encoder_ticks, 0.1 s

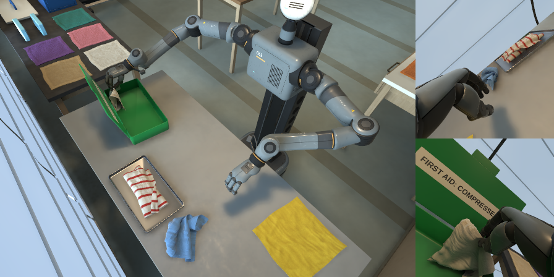R joints 42 81 -66 67 -5 0 103, 713 -551 130, 47 -6 -88, 87 -11 48, 0, tips 17 36 123, 24 50 125, 6 48 125, -13 47 121. L joints 38 88 -51 122 40 -47 65, 600 291 143, 18 -1 -98, -98 3 -18, 26, tips 17 -26 124, 25 -69 124, 6 -68 124, -14 -68 121. Torso joints 633. Base. Camera 1023 589 1106, -40 -45 -80, -77 64 3
2531,2968,1299,2805,1989,2052,3223,0,17,36,123,24,50,125,6,48,125,-13,47,121,2478,3047,1463,3440,2499,1517,2789,26,17,-26,124,25,-69,124,6,-68,124,-14,-68,121,633,0,0,2048

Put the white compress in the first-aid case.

2508,2964,1325,2809,1983,2049,3216,1,22,72,104,22,29,113,6,36,118,-13,47,121,2478,3047,1463,3440,2499,1517,2789,27,17,-25,124,25,-69,124,6,-68,124,-15,-69,121,633,0,0,2048
